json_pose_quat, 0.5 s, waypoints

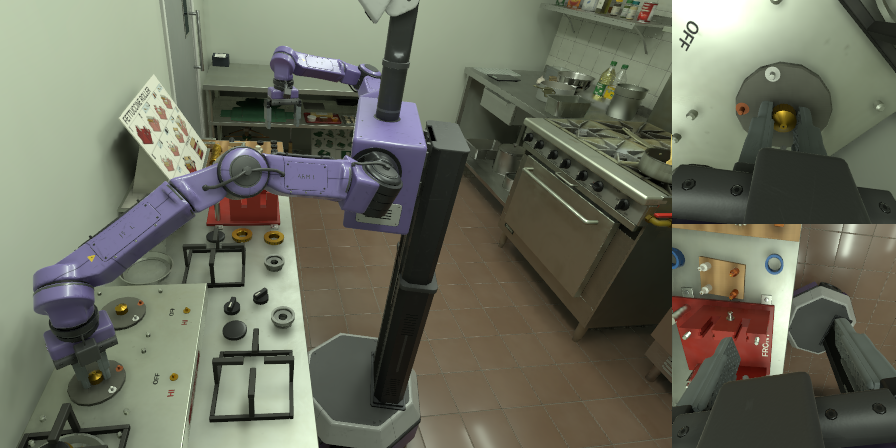R 386 -350 247, 0 0 -100, -87 -50 0, 94. L 545 595 85, 0 0 -100, 71 70 0, 23. Base. Camera 122 1042 771, 2 -84 -55, -99 -9 9
{"right": {"position": [0.386, -0.350, 0.247], "rotation": [0.002, -0.866, 0.500, 0.000], "gripper": 0.094}, "left": {"position": [0.545, 0.595, 0.085], "rotation": [0.002, 0.384, 0.923, 0.001], "gripper": 0.023}, "base": [0.000, 0.000, 0.000]}

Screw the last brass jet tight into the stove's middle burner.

{"left": {"rotation": [0.002, 0.746, 0.666, 0.001], "gripper": 0.000}}
